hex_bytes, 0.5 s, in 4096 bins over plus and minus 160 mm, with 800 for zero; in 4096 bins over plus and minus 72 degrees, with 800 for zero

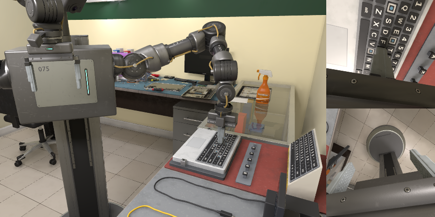R -310 166 673, 0 100 0, -97 0 -26, 110. L 235 449 878, -1 100 0, 89 0 -46, 0. Base. Camera 1304, 0 33 94, 100 1 0

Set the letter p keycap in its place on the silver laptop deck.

8008008008008008000008268587E9800800800FF6800800800
